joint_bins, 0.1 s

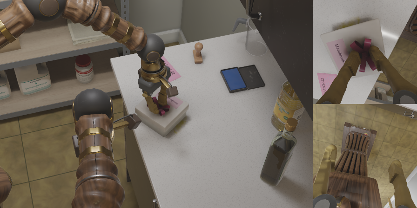R joints 129 18 74 107 124 78 -99, 365 -22 279, 0 0 -100, 0 -100 0, 100. L joints 118 16 14 73 -18 -42 -51, 584 262 77, 8 -12 -99, -83 -56 -1, 19. Torso joints 365. Camera 294 -599 1227, 20 59 -78, 96 -29 2

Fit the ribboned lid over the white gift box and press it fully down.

128 128 128 128 128 128 128 255 126 128 128 127 128 128 128 27 128
